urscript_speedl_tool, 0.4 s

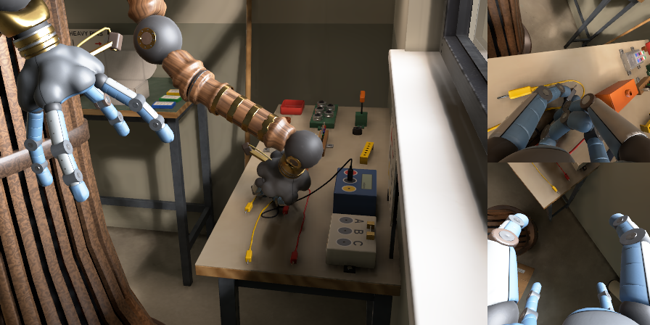R -234 329 788, 35 94 3, -7 5 -100, 195, tips 0 -110 179, 109 0 179, 0 109 179, -109 0 179. L 48 644 1252, -22 71 67, -22 -71 67, 0, tips 0 -22 143, 13 5 179, 0 23 107, -14 6 180. Camera 1507, -1 40 91, 100 4 0

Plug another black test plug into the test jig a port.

speedl(in_tool([0.002, -0.001, 0.001, 0.00, 0.00, 0.00]), a=5) # right
rq_move(0) # right
set_thumb([0.000, 0.000, 0.000]) # right
set_index([0.000, 0.000, 0.000]) # right
set_middle([0.000, 0.000, 0.000]) # right
set_ring([0.000, 0.000, 0.000]) # right
speedl(in_tool([-0.002, 0.029, -0.032, 0.02, 0.00, -0.02]), a=5) # left
rq_move(255) # left
set_thumb([0.000, 0.000, -0.003]) # left
set_index([0.000, 0.000, 0.000]) # left
set_middle([0.000, 0.003, -0.008]) # left
set_ring([0.000, 0.000, 0.000]) # left
